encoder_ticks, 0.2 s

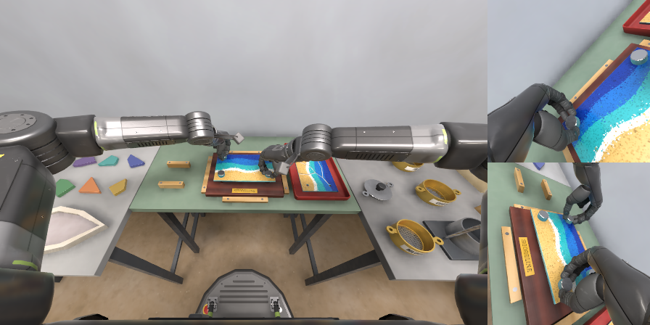R joints 101 45 -111 116 67 -43 38, 446 -89 68, -1 0 -100, 71 70 -1, 17, tips 15 31 124, 24 61 126, 6 64 125, -10 40 59, -21 40 53. L joints 96 33 -103 102 56 -61 67, 534 79 69, 0 1 -100, -97 23 1, 17, tips 16 -30 124, 23 -62 125, 6 -62 125, -10 -40 58, -21 -41 53. Torso joints 295. Base. Head 0 46. Camera 92 0 523, 66 0 -75, 0 -100 0
3202,2557,789,3372,2812,1562,2483,17,15,31,124,24,61,126,6,64,125,-10,40,59,-21,40,53,3136,2421,876,3204,2686,1358,2813,17,16,-30,124,23,-62,125,6,-62,125,-10,-40,58,-21,-41,53,295,0,0,2048,2048,2574

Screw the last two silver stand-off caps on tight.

3176,2530,818,3419,2655,1408,2805,2,17,46,120,22,50,122,6,54,121,-10,41,57,-21,41,51,3148,2456,853,3174,2812,1512,2531,2,16,-46,119,22,-56,123,6,-55,122,-10,-41,57,-21,-41,51,296,0,0,2048,2048,2573
